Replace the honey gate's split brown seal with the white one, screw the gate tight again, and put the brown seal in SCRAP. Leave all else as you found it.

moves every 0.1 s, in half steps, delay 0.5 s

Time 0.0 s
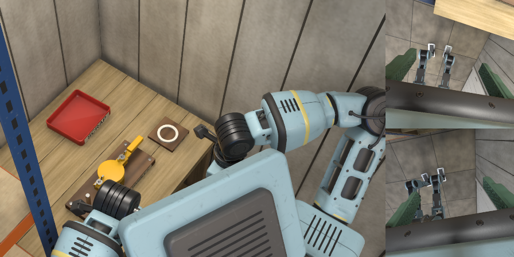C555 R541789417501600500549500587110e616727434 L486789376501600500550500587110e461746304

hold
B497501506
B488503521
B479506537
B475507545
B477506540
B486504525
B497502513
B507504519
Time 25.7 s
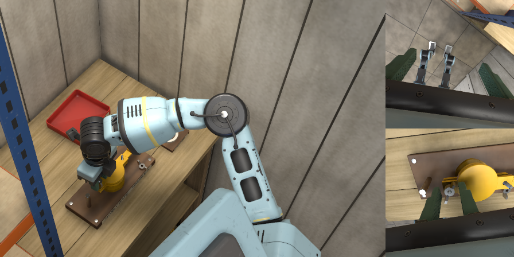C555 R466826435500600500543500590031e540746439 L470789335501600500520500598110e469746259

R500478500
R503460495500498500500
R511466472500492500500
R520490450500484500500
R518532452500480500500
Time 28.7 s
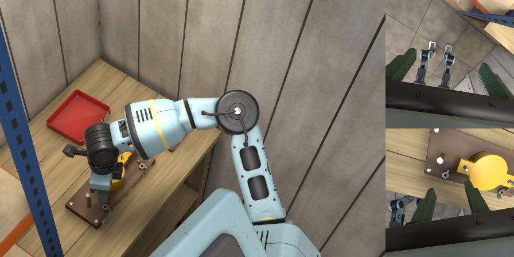C555 R471819428500600500498500600058e546745440 L470789335501600500520500598110e469746259

R503538526500454500500
R501546508
R500534500502496500500
R500516500502500500474
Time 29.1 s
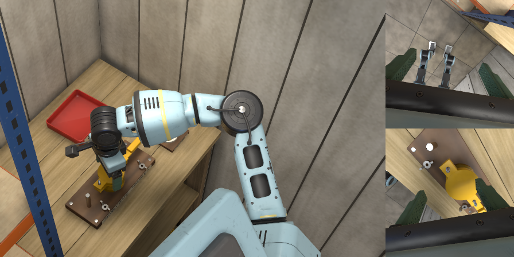C555 R472819440500600500441500580086e549751444 L470789335501600500520500598110e469746259

hold
R500502500
hold
hold
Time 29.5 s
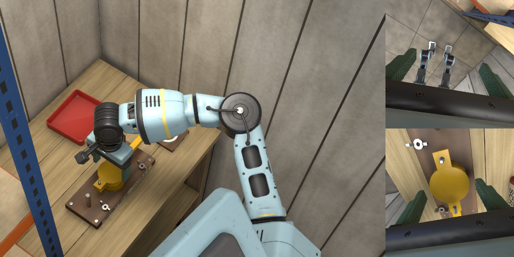C555 R473827446500600499416500555086e549756446 L470789335501600500520500598110e469746259

hold
R500468498
R496440503
R474450517
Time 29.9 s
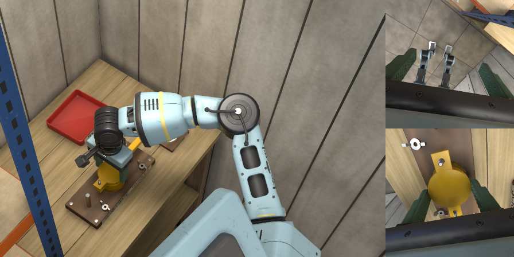C555 R473829446500600500416500554071e548756446 L470789335501600500520500598110e469746259

R449482533500500500500
R434512542
R433532544
R438544541
R444552538
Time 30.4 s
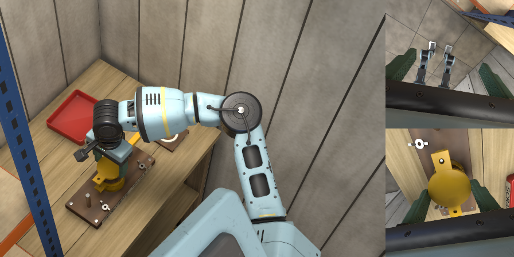C555 R472821446500600500416500554070e549754445 L471789335501600500520500598110e469746259

R451558533
R460564527
R476566516
R493562505
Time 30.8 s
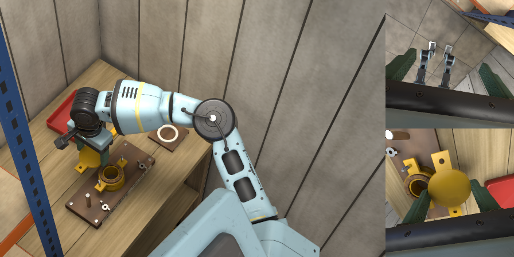C555 R458824455501600500416501554070e535755440 L470789335501600500520500598110e469746259

R500542502
R500520500
R500506500
hold
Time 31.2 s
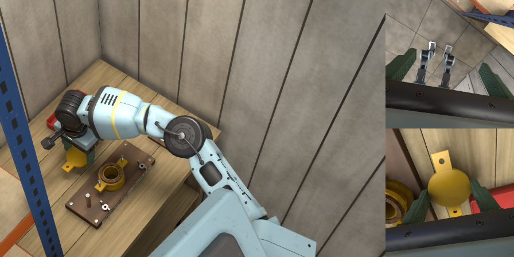C555 R449838461501600500416501554070e520765435 L470789335501600500520500598110e469746259

hold
R500500500
R500500500500500500511
hold
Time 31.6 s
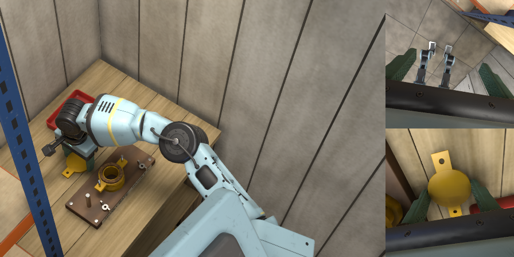C555 R448845462500600500416500554070e518770435 L470789335501600500520500598110e469746259

hold
hold
R500494500
R500464500
R504432497498502502496
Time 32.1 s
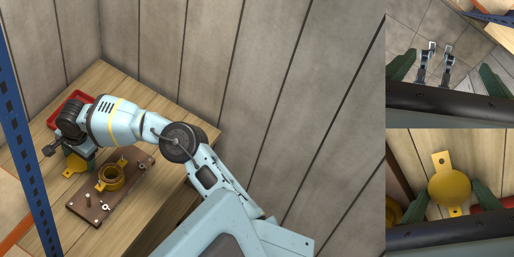C555 R448845462500600500416500554081e518770435 L470789335501600500520500598110e469746259

R518420487489518508500
R534428476480536516500
R545436468475544521500
R552444462476546525500
R558454459478548526500
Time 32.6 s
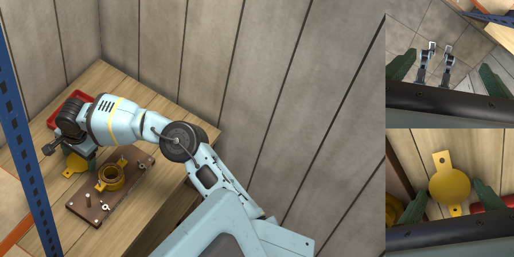C555 R448842462500600500416500554081e518769435 L470789335501600500520500598110e469746259

R564470458480548526500
R564494460484546527500
R556514462486540527500
R530522474491524518500
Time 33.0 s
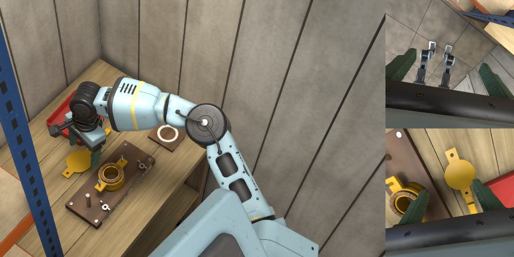C555 R454826457488599490430499572077e534760442 L470789335501600500520500598110e469746259

R508522490
R500514498
R500506500500500498500
hold
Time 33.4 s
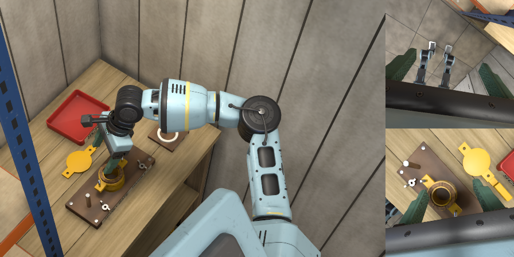C555 R468820449463592485460499592077e565767451 L470789335501600500520500598110e469746259

hold
R498518498
R498532498
R498528498
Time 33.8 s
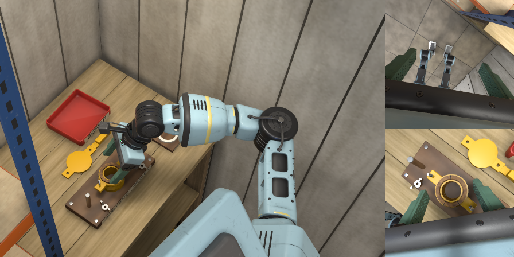C555 R472823445455588486470500595077e574777452 L470789335501600500520500598110e469746259

R498514500
hold
hold
R500500500500500500478
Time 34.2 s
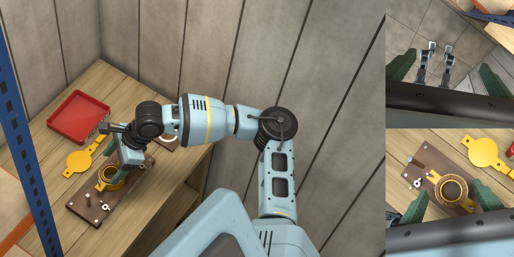C555 R472825445455588486471500596077e574777452 L470789335501600500520500598110e469746259

hold
hold
hold
R500500500500500500493
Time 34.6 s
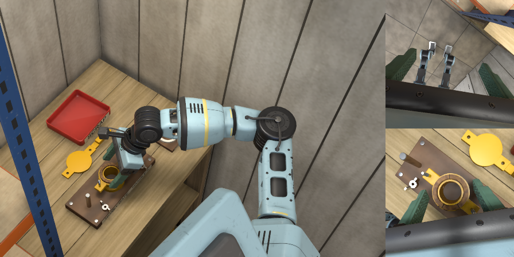C555 R471829445455588486470500596077e573777452 L470789335501600500520500598110e469746259

hold
hold
R500462500
R497428505500504500500
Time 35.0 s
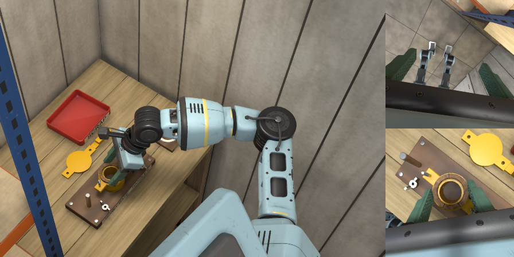C555 R472829445455588486470500596060e573777452 L470789335501600500520500598110e469746259

R482438534500522500500
R463472567500540500500
R452500586500548500500
R450516588500552500500
R452524588500554500500
R454528587500554502500
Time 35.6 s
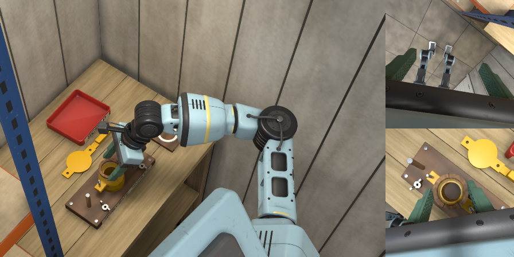C555 R471821445455588487472500596059e573776452 L470789335501600500520500598110e469746259

R455534589500554502500
R456536587502554500500
R458536583502552500500
R461536576500550500500
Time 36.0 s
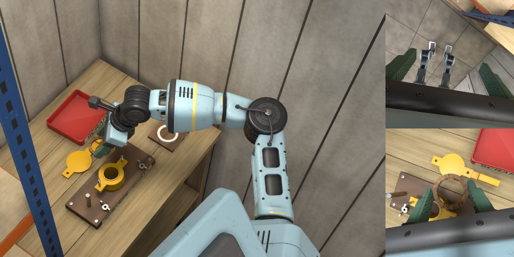C555 R462819462454589502505500600059e564766451 L470789335501600500520500598110e469746259

R468536562500542500500
R477532545502532502500
R490518524502518502500
R497506509
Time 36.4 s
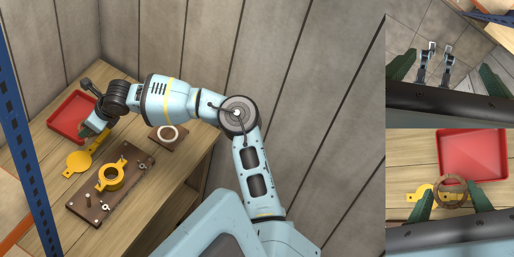C555 R452826481458589520544500590059e547760447 L470789335501600500520500598110e469746259

hold
hold
R498530500
R496554503
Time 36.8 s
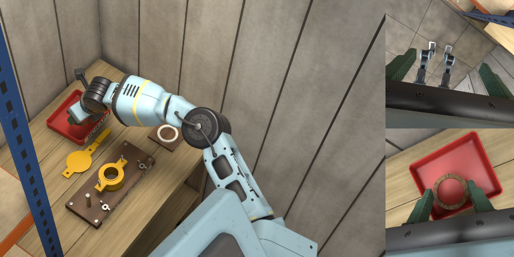C555 R445833494467588533570500572059e529765441 L470789335501600500520500598110e469746259

R496548503
R496524503
R500508500
hold
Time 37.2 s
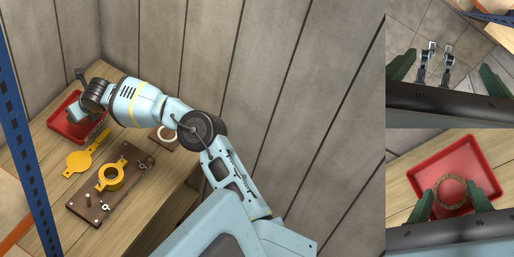C555 R444834495467588534572500570059e528766441 L470789335501600500520500598110e469746259

hold
hold
R500502500500500500513
hold
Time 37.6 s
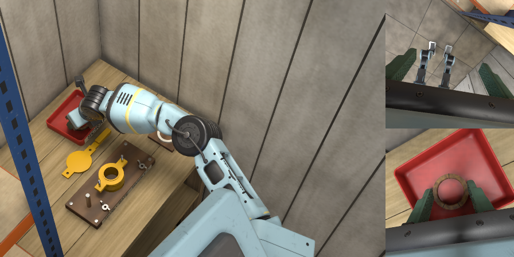C555 R444843496467588534572500570059e525771440 L470789335501600500520500598110e469746259

hold
hold
R500482500
R500452500
R522444496495488497505
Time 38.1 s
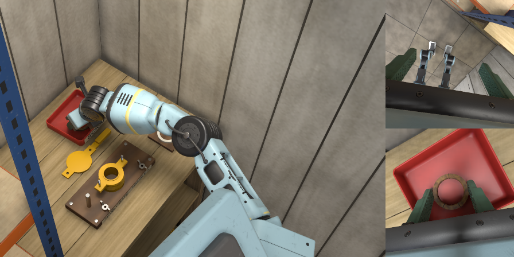C555 R444843496467588534572500570061e526771440 L470789335501600500520500598110e469746259

R561462491490468490500
R593484488487454484500
R607496485486448480500
R611500485488446478500
